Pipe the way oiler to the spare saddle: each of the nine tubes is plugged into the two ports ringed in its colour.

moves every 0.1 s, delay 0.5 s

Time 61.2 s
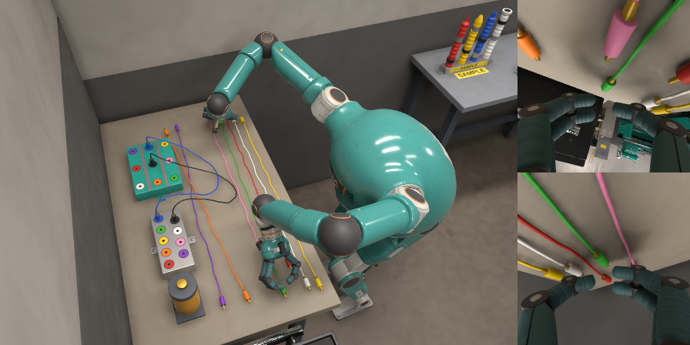C550 R459785558496579561401487510020t500481630i512518631m488518631e502720582 L514785381524568431582524552021t500520630i512482631m488482631e539703373

hold
Ri500499501 L499503499500499501500
hold
hold
R500502499500500499500
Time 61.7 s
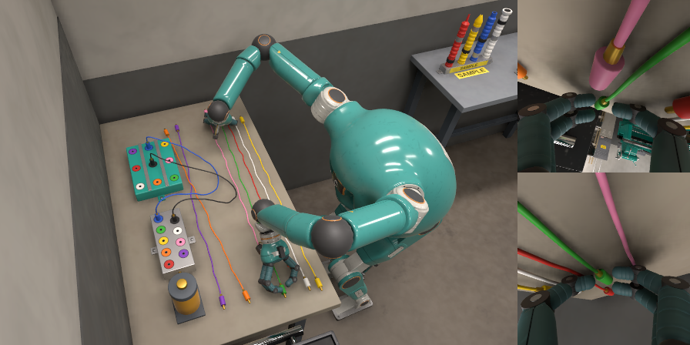C550 R458791558496579561401487510020t500481630i512519630m488518631e501721581 L513791382525568431582523552020t500519629i512482631m488482631e535707374

hold
Rt500500499
Lt500501501
Ri500499502
hold
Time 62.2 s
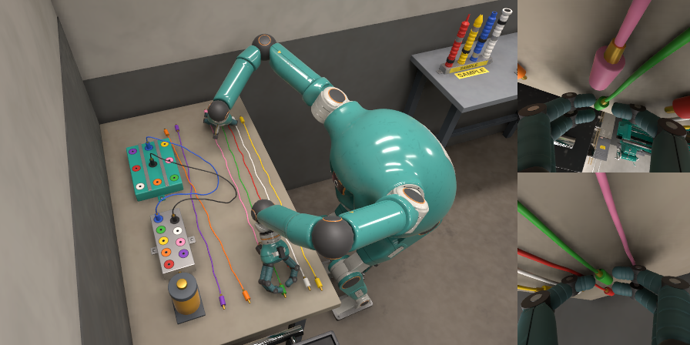C550 R458791558496579561401487511020t500481630i512518630m488518631e501721581 L513791382525569432582523553020t500519629i512482631m488482631e536707374

Rt500500501
R500503500
Rt500505500i500494500m500495500 Lt500495501i500505500m500505500
R500502500t500505500i500495500 Lt500495500
Ri500495500m500495500 L499502499t500495500i500505500m500505500
